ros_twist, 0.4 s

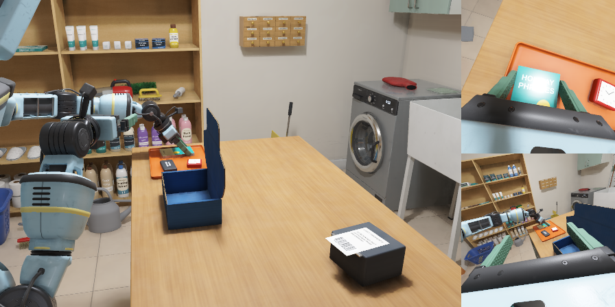R 419 14 314, 31 95 -7, 95 -31 2, 110. L 647 595 21, 61 4 -79, 8 -100 1, 84. Base. Camera 510 -982 573, 19 92 -34, 98 -20 0

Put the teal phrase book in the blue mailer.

right_twist: {linear: {x: 0.000, y: 0.000, z: 0.000}, angular: {x: 0.00, y: 0.00, z: 0.00}}
right_gripper: {position: 0.110}
left_twist: {linear: {x: 0.002, y: -0.002, z: 0.051}, angular: {x: 0.00, y: 0.00, z: 0.00}}
left_gripper: {position: 0.075}
cmd_vel: {linear: {x: 0.000, y: 0.000}, angular: {z: 0.000}}
